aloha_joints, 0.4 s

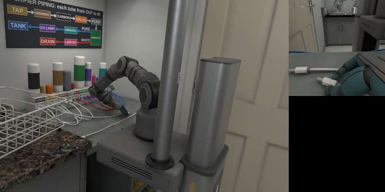R joints 31 69 16 62 132 -100 32, 385 -286 11, -26 -66 -71, -93 37 0, 6, tips 14 27 105, 13 54 105, 5 37 62. Torso joints 580. Base. Camera -312 725 447, 48 -84 -26, -85 -52 9
[0.544, 1.206, 0.279, 1.081, 2.312, -1.748, 0.567, 0.08, 0.014, 0.027, 0.105, 0.013, 0.054, 0.105, 0.005, 0.037, 0.062, 0.580, 0.000, 0.000, 0.000]

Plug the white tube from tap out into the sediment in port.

[0.542, 1.146, 0.292, 1.115, 2.315, -1.767, 0.547, 0.00, 0.014, 0.040, 0.101, 0.015, 0.040, 0.102, 0.005, 0.036, 0.062, 0.579, 0.000, 0.000, 0.000]
